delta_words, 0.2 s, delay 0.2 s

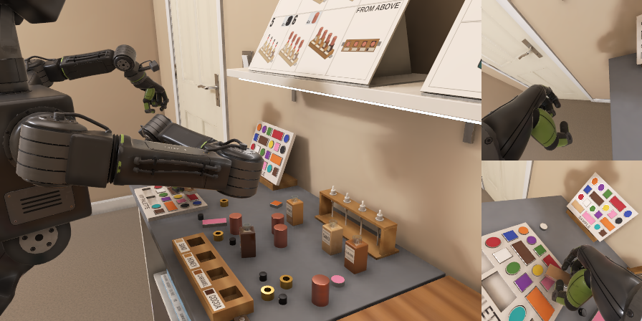R -167 406 979, -11 99 0, 72 8 69, 12, tips 18 28 107, 18 65 108, 6 45 62, -10 42 56, -22 42 51. L -305 237 1299, 0 100 0, -47 0 -88, 17, tips 17 -24 106, 17 -70 107, 6 -43 74, -10 -40 66, -21 -39 60. Base. Camera 448, -1 31 95, 100 4 0

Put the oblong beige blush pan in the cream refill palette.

R left 81 down 6 away 63 tipaway 1 cw 13 tipleft 2 close 12t500506497i501493497m500499501r500500500l501499501 L open 1t500500500i500500500m500500499r500500500l500500500 B500500500
